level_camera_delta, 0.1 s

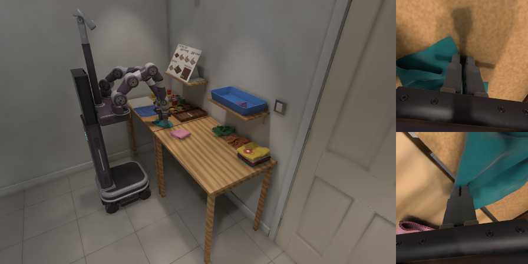R -258 906 1693, 0 99 10, -5 -10 99, 2. L -328 936 1842, -6 100 5, 82 2 57, 10. Base. Camera 951, 1 50 86, 100 -2 0

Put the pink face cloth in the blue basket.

R500500500500500500499 L501501501500500500499 B500500500
